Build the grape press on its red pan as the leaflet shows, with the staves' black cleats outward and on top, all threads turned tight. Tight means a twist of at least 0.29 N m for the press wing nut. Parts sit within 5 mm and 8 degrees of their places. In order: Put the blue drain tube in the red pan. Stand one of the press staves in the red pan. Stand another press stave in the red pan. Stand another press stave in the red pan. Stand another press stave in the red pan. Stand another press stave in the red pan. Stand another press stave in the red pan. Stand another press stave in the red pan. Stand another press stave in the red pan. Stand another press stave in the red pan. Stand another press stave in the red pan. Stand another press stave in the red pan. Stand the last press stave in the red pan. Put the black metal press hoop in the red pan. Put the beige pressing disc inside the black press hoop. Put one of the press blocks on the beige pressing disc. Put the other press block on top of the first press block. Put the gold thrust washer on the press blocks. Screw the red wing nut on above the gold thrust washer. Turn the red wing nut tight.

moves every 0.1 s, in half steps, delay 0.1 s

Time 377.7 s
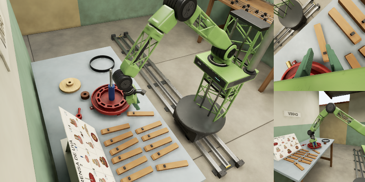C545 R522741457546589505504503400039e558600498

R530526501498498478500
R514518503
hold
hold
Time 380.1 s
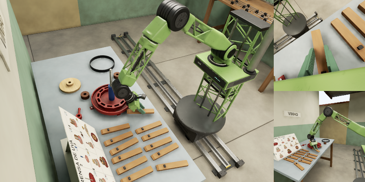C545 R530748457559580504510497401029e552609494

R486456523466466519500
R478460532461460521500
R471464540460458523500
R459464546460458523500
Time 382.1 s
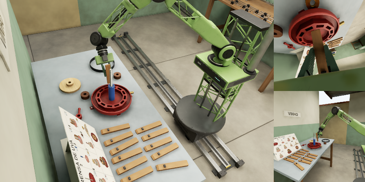C545 R470721500531568434593494537029e536598554

R489518489485488500500
R507512488494494498500
hold
hold
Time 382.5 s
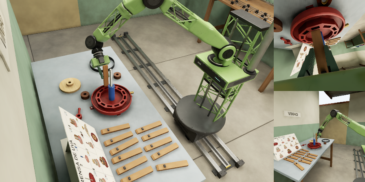C545 R467725498536562430589500546029e530608555

hold
hold
hold
R501504498
R502508494
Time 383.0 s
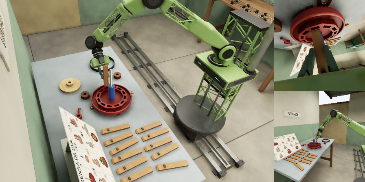C545 R467724498536562430589499546029e529608555

R504510495
R503510497
R501510498
R501512498
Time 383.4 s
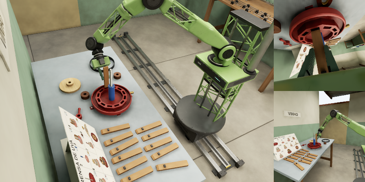C545 R468726497536562430589499546029e529609554

R500510500
R500510500
R500512500
R500514500
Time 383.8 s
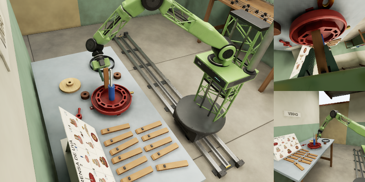C545 R468729497536562430589499546029e528610554

R500512500
R500512500
R500512500
R500510500
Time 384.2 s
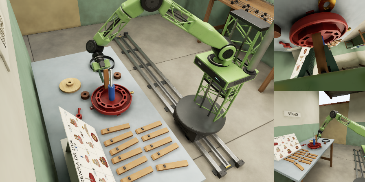C545 R468731497536562430589499546029e527612554

R500510500
R500510500
R500508500
R500506500
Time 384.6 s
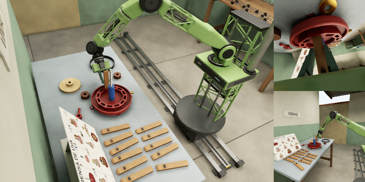C545 R468734497536562430589499546029e526614554

hold
hold
R500500500500500500500
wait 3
R500502500500500500510
R500504500500500500506
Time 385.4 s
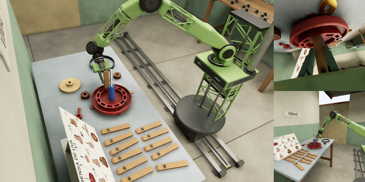C545 R468734497536561430589500546029e526614554

hold
hold
hold
R499500502
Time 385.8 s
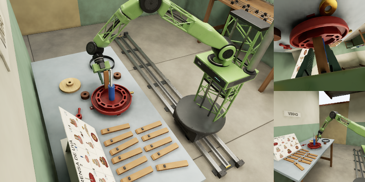C545 R468734497536561430589500546035e526614554

R497496507
R490490520
R475484524504502500500
R449484520513508499500
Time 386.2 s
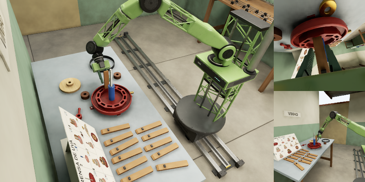C545 R467733499536561430589500546035e526614555

R434490497523516497500
R438502457533520494500
R454510423541522489504
R477514404544524488500
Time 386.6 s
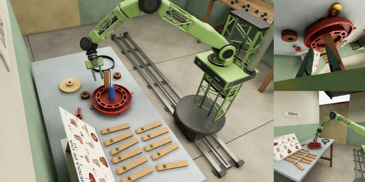C545 R455731498532571437593490536035e525616552

R497514402544524488500
R517512401544522488500
R531512403541520489500
R541510406539522490500
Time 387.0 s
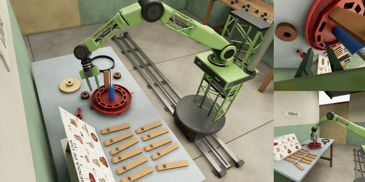C545 R453734477531586458595472513039e528619532

R546508409539524490500
R548512410539524490500
R551512408536526491500
R554512412535528493500
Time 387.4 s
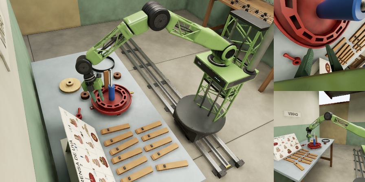C545 R463736457532592479593465488039e534621512

R556512413535528493500
R555512413535528493500
R557514415535528493500
R558514416535528493500
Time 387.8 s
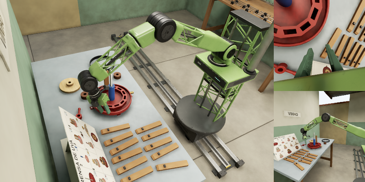C545 R475738438535594497585467459039e541627494

R559514414537528494500
R559516414537528494500
R561514415537528494500
R564512418537528494500
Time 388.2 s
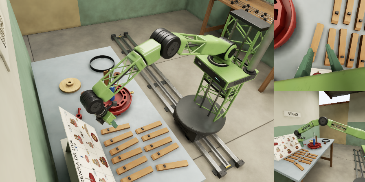C545 R488741419540590515573479435039e546641476

R562516424535526495500
R556520439530522495500
R545524458524518495500
R532524481516510493500
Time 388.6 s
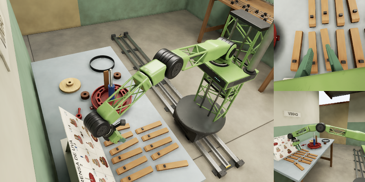C545 R501745403547583530558496419039e551661461

R517516496507504494500
R506508502
R501502503
R500500500500500500500
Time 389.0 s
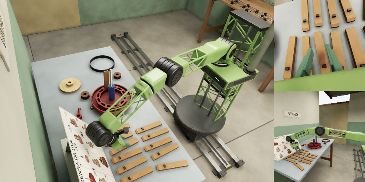C545 R505748400552579533554500416039e552668457

hold
hold
R504512502
R507524503501500498500
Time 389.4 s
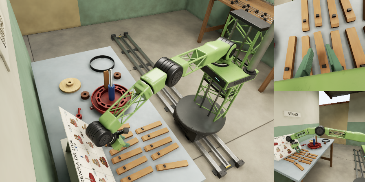C545 R505748400552579533554500416039e552668457

R509530504
R507528503
R506518502
R504514502
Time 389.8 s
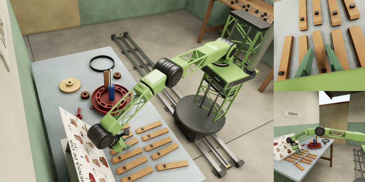C545 R507754401552578533554500416039e552669457

R501508503
R500504500500500500476
hold
R500500500
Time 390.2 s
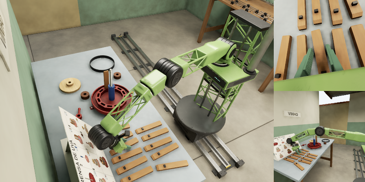C545 R507756401552578534554500416039e552670457

hold
hold
hold
R500496500
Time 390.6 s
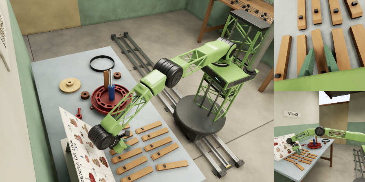C545 R507756401552578534554500416029e552670457

R500482500
R497466503497498501500
R484446517487490501500
R468436536475480498500
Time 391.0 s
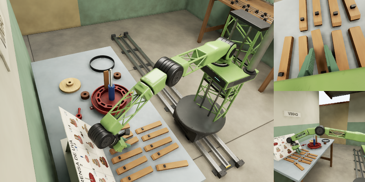C545 R507752401552579533554500416029e553666457

R452440558465470496500
R446454569460464497500
R445460575458462498500
R445460575457462500500
